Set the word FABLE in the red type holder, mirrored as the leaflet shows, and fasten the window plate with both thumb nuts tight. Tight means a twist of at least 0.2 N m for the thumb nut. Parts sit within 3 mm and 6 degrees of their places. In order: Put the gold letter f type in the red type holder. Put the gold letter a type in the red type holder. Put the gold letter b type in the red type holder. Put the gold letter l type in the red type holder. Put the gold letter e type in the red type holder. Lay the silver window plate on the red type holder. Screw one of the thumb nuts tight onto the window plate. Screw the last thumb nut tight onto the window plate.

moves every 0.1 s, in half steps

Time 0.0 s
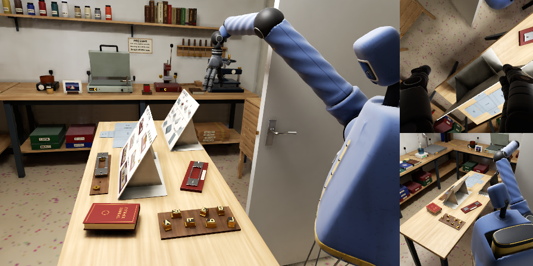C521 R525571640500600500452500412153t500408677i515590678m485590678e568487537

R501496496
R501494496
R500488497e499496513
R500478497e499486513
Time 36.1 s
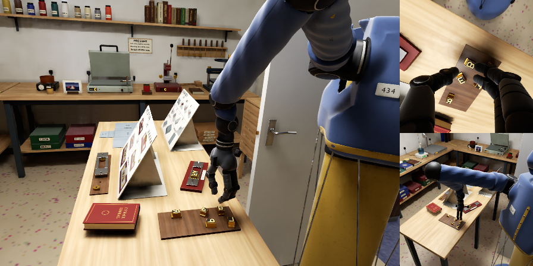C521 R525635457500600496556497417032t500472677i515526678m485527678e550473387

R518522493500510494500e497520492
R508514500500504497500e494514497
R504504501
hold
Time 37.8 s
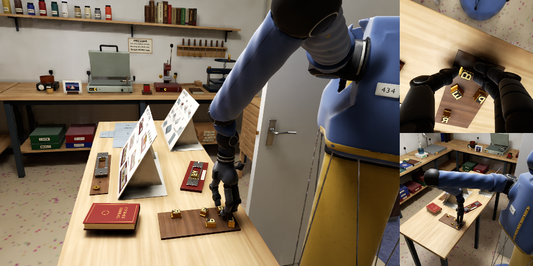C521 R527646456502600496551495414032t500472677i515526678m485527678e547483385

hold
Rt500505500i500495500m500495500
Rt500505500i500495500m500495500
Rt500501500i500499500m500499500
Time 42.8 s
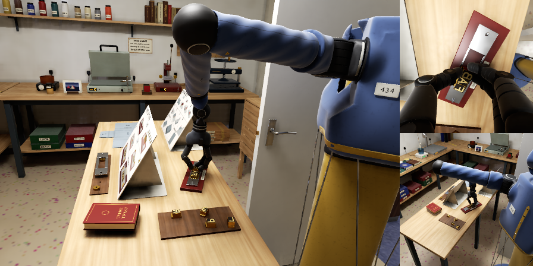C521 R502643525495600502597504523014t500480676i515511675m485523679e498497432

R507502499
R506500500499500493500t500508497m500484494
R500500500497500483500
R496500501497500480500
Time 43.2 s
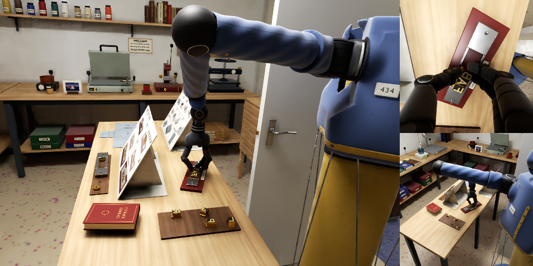C521 R502644524499600502597500523015t500480676i515511675m485522679e498498433

R496500501499500487500
R497498500499500493500
hold
hold
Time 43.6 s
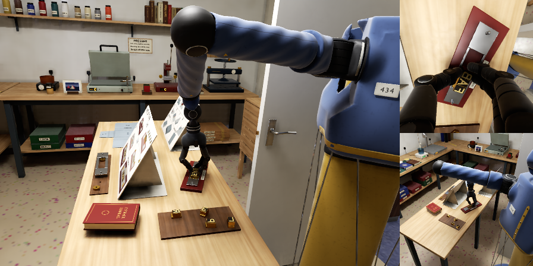C521 R501644524508600501597492523015t500480676i515511675m485522679e497498433

Rt500507498m500489496
Rt500502499m500496499
R503496500t500499500i500501500m500501500
R503492500t500498500i500502500m500502500
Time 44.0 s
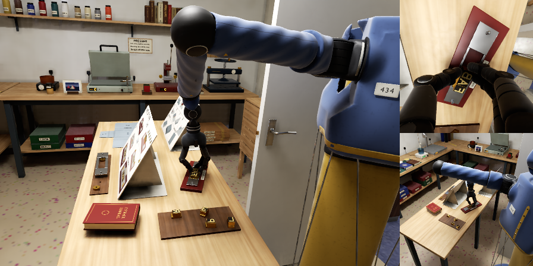C521 R501644524508600500597492523016t500479676i515511675m485524679e497498433

R503482500t500497500i500504500m500503500
R500470497500498500500t500496500i500505500m500504500
R487450479496492504500t500495500i500511501m500502499e513460490
R476434453492482511500i500511502e524438479
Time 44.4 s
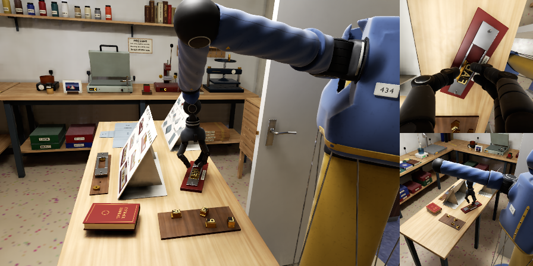C521 R499636520506600499596495528027t500474676i515519676m485527678e499493431

R467440425484468524500i500509502
R463458401477458540500t500499500i500505502
R469476387476450549500
R482486383480444554500
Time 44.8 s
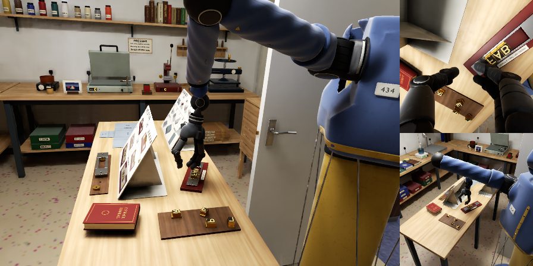C521 R491628498479596482578528556032t500472676i515526678m485527678e505479428

R496492380492440548500i500501500
R508496378506438540500
R525498381514442531500e558484428
R538500391520446523500e574484421
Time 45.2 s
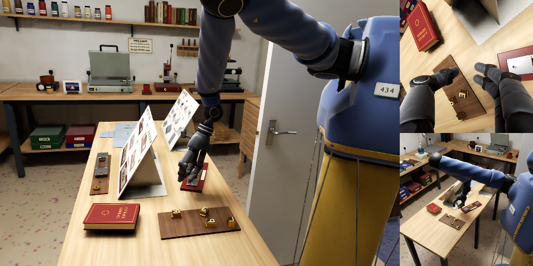C521 R493627471464589474535539585032t500472676i515526678m485527678e514475417

R545502412521452513500e591500401
R547504434523460503500e606516388
R545502443523464497500
R547504445524466493500
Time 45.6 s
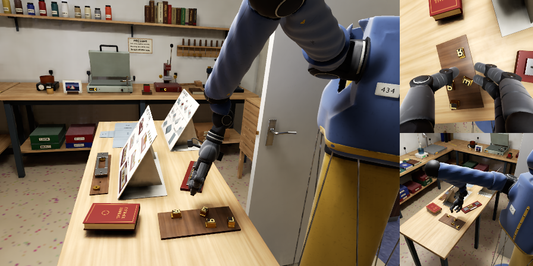C521 R502628457468592478509526596032t500472676i515527678m485527678e536475395

R555506448527466487500
R562506449530464482500
R569510451530464479500e632510431
R579516452530464476500e623512445
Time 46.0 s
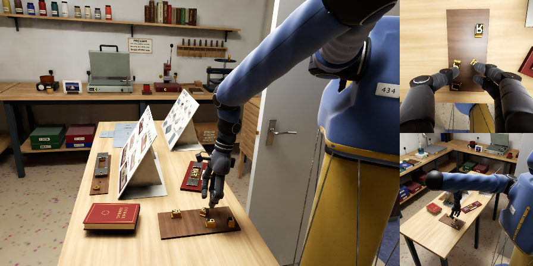C521 R518632444487599494480504598032t500472676i515527678m485527678e566477377

R583520459525466475500
R569522470517472483500
R548524483508482492500
R528520494503490494500
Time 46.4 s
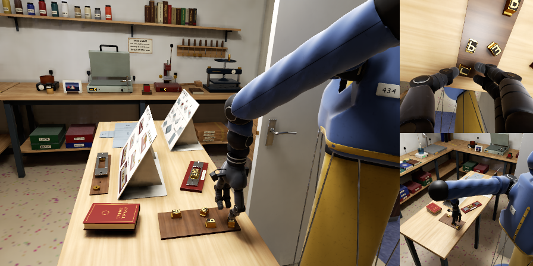C521 R531637439497600504462496592032t500472676i515527678m485527678e585482369

R513512499
R506504500
R503500500500500500500
hold
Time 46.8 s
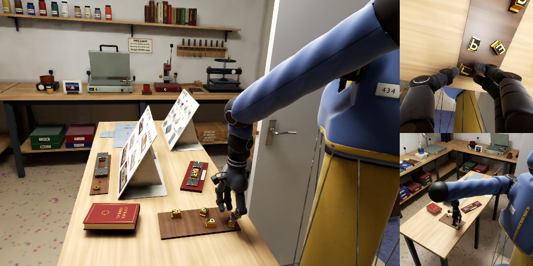C521 R532639438498600504461496592032t500472676i515527678m485527678e585484368

hold
hold
R504508501
R506518500
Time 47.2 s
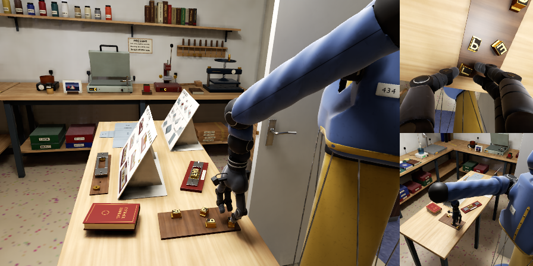C521 R532640438498600504461496592032t500472676i515527678m485527678e585485368

R506524500
R504526501e493528496
R503522503e493522496
R503512503e493514499
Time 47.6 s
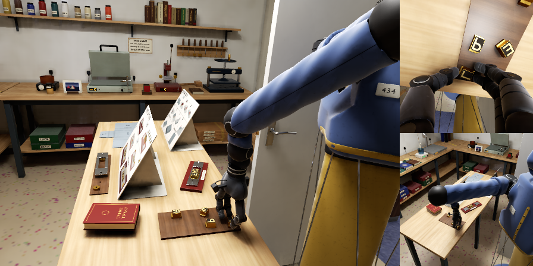C521 R532646438498600504461496592032t500472676i515527678m485527678e584490367

R504504501e494508500
hold
hold
hold
Rt500504500i500492500m500492500
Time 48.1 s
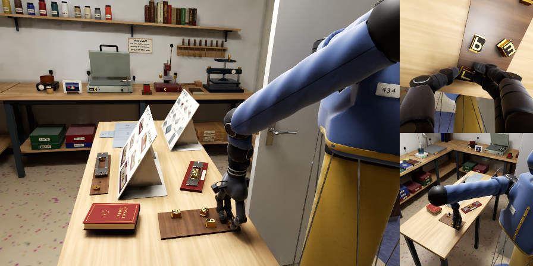C521 R532646438498600504461496592032t500472676i515526678m485527678e584491367

Ri500490500m500490500
Rt500504500i500495500m500495500
Rt500501500i500496500m500502500
Rt500504499i500499499m500497499
Rt500508497i500495498m500493498
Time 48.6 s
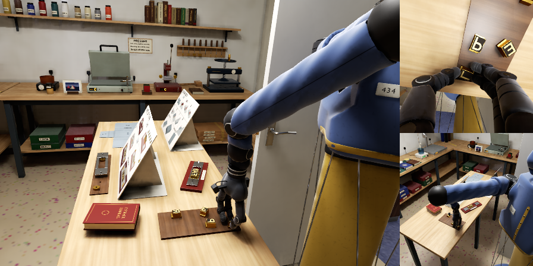C521 R532646438498600504461496592022t500476676i515518678m485522678e584491367

Ri500496498
Rt500504499i500499500m500495499
R501490501
R501480501
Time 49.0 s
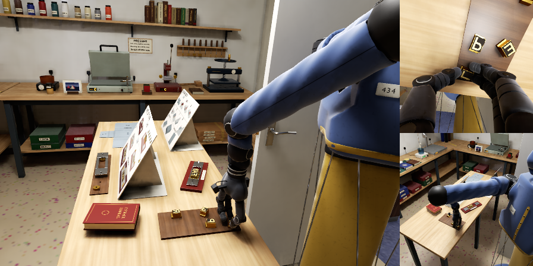C521 R532646438498600504461496592019t500477676i515516677m485522678e584490367

R494460508499504501500t500504499m500494498
R482436524496512504500
R469432540487518507500t500505499i500499500m500493498e441456528
R463454551480524511500t500506498i500498499m500492497e405478538
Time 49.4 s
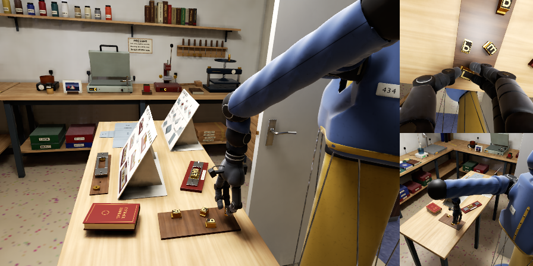C521 R529636441496600501467498594019t500477676i515516677m485522678e578481371

R460472557476526513500t500507498i500497499m500491497
R465478555476526513500t500508497i500497499m500490497
R473484549477524511500t500509497i500497499m500489497
R480488542479522507500t500510496i500497499m500488496
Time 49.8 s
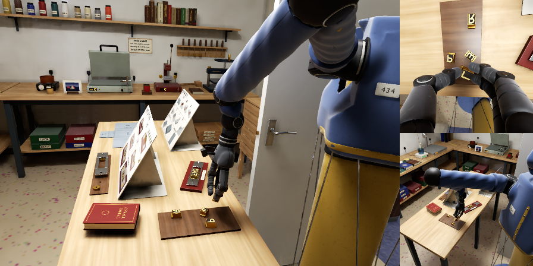C521 R519630454485597484487514598017t500478676i515513676m485522678e550478384

R484490541480522506500
R482492541479520507500i500497500m500487496
R483492542479520507500t500509497
R479494549479526501500
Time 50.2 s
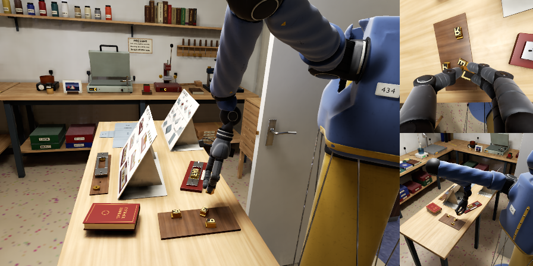C521 R515629463477593473502529596015t500479676i515510676m485522679e524477406

R477494557480530494500
R477494562482532493500i500500499m500485495
R476494569482536490500
R470494589482548482500
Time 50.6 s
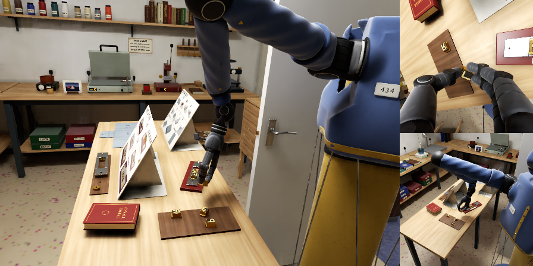C521 R509628474474591466524540589014t500479676i515509675m485522679e503477431

R469496605484558473500e445498609
R473498612496560467500e473494561
R479500612507558462500e496498510
R483502607521554459500e513506467
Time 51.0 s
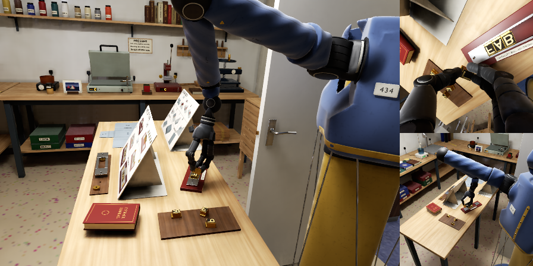C521 R502629500483594471571532562014t500479676i515510675m485522679e496476447

R489504607531552458500e518526445
R496510603534548463500e511548449
R501516595531538472500
R506522576523528483500
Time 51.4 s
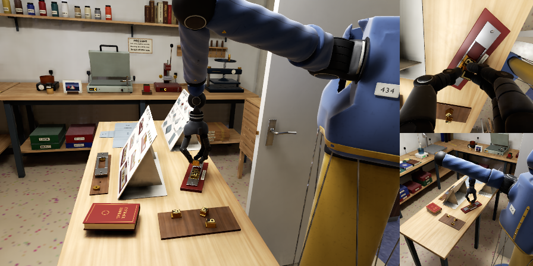C521 R501632524504600494594498535014t500479676i515510675m485522679e497483440

R508524554514518492500
R508520528508510494500
R506512508
R504504501503502500500
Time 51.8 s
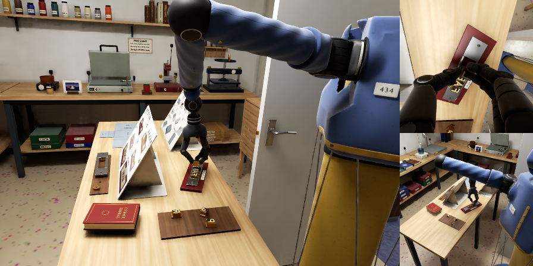C521 R502637531509600500596491526014t500479676i515510675m485522679e495489441

hold
R501498501
R501500501
hold
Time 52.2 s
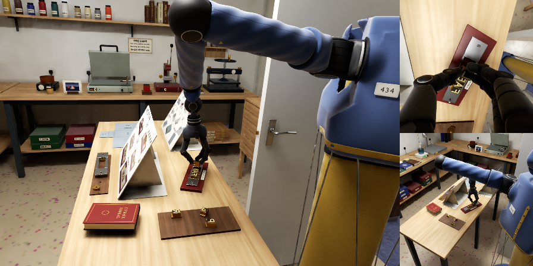C521 R502638531509600501596491525014t500479676i515510675m485522679e495490441

hold
hold
hold
R504500499499500504500
R504506499500500508500
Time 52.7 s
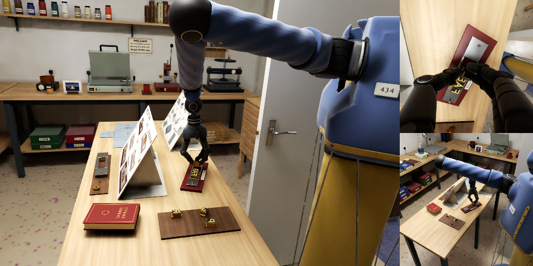C521 R502638531508600501596492525014t500479676i515510675m485522679e495490441

R506508500501500510500
R506506500501500513500
R506506500501500513500
R506506497503500511500
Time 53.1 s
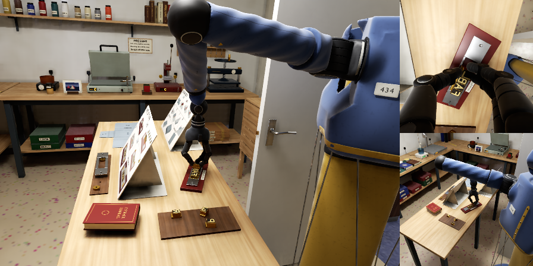C521 R503641531499600502597500525014t500479676i515510675m485522679e495491441

R506506497501500510500
R506506497
R503508500
R503506500
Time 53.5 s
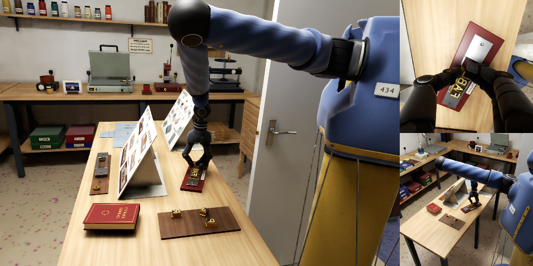C521 R503643530495600502597504525014t500479676i515510675m485522679e494493441

R507502499
R507500499500500494500
R500500500499500484500
R497500500497500480500
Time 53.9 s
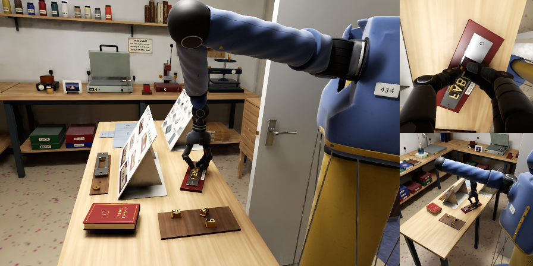C521 R503644530501600502597499525015t500479676i515510675m485521679e494494440

R496500501497500486500
R499498501499500493500
R501498501
R501498501
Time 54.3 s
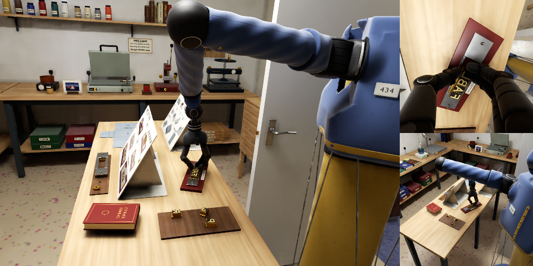C521 R502644530508600501596492525014t500479676i515510675m485522679e494494441

Rm500485494
hold
Rt500505499m500491497
R501498501499500499500t500501500m500498500
R501496501t500499500i500501500m500501500
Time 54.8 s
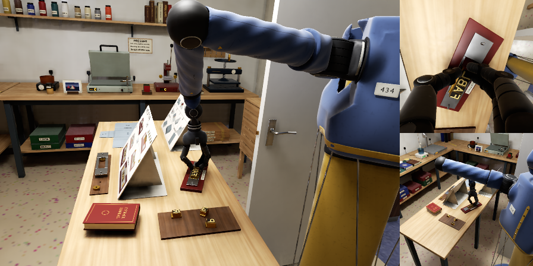C521 R502644530508600500596492525015t500479676i515510675m485523679e494494442

Rt500497500i500503500m500502500
R503490500t500496499i500505500m500503499
R503478500t500494500i500509501m500504499
R499460490500504503500t500496500i500511502
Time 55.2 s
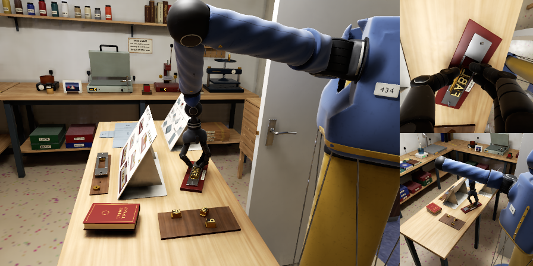C521 R502641529508600500597492525026t500474676i515516675m485526678e494493441

R492436469497518511500t500498501i500510503m500501500
R486428443490536524500i500508502
R483444418480552540500
R486468398469564548500i500503501
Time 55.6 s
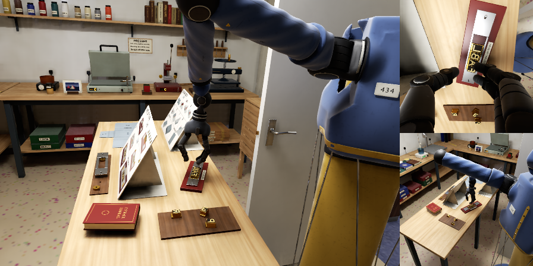C521 R498629514484598491599515493031t500473677i515525677m485527678e500477438

R492484387462576544500e499450535
R499492383459582530500e507470510
R507498394463572511500
R513500408470560499500
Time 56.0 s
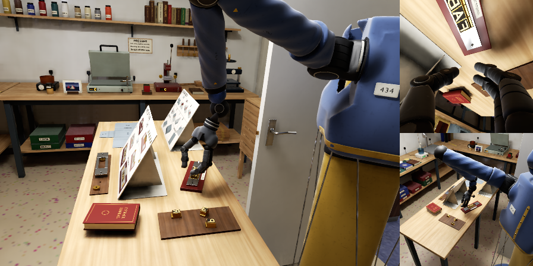C521 R497627490460590482575520437032t500473677i515526678m485527678e503469437

R516502417473556493500
R518502428480550486500e564486414
R520502443490542479500e578478411
R518502451494538475500e582486409
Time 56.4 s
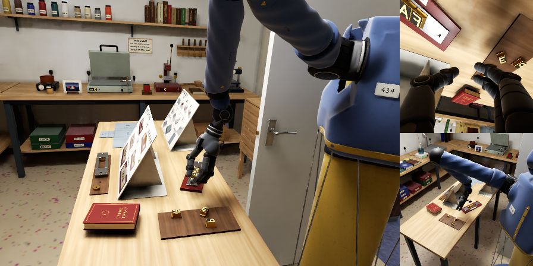C521 R500628476464592484551505414032t500473677i515526678m485527678e517465419

R520504449494536475500
R521506445497538472500
R528510438500542466500
R537514432504544462500
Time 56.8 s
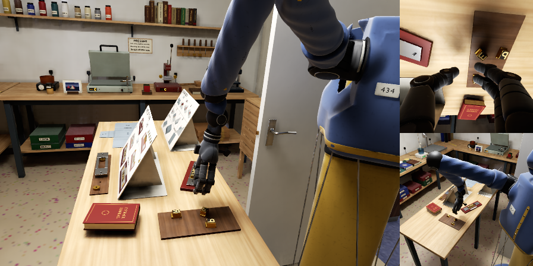C521 R505631463481598489523494403032t500473677i515526678m485527678e534463402

R538520439506540466500
R535526451506532475500
R525526469503522486500
R514520486500512494500e496516496
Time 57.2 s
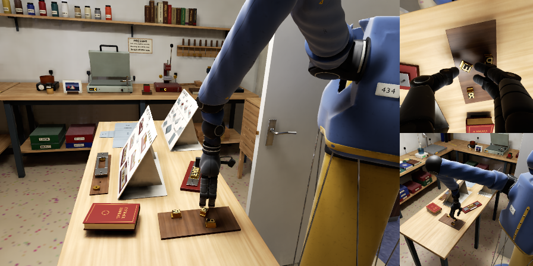C521 R513637452499600496496496400032t500473677i515526678m485527678e543465394

R510512496500506497500e490512501
R506504500
hold
hold
hold
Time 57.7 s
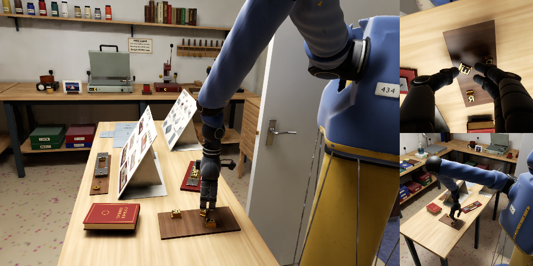C521 R513639452500600496495496400032t500473677i515526678m485527678e542466394

R501506504
R500518506
R501526504
R503528503e496550484
